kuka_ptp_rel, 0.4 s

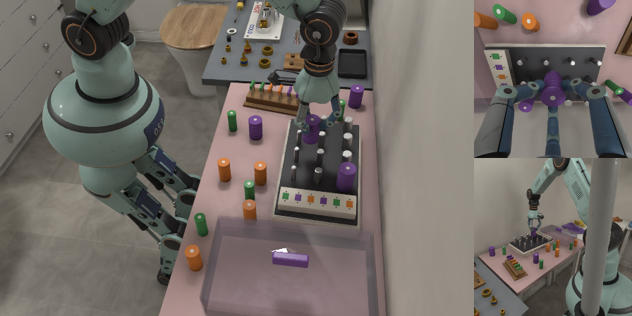R joints 12 28 93 2 52 -71, 503 -109 167, -1 0 -100, 52 85 -1, 30, tips 0 -23 146, 20 12 146, -19 11 146. Torso joints 278. Base. Camera 499 -810 814, -17 65 -74, 98 18 -7

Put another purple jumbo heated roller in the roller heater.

PTP_REL {A1 0.10, A2 10.03, A3 -20.47, A4 -0.22, A5 10.16, A6 12.11}
GRIP(15.2)
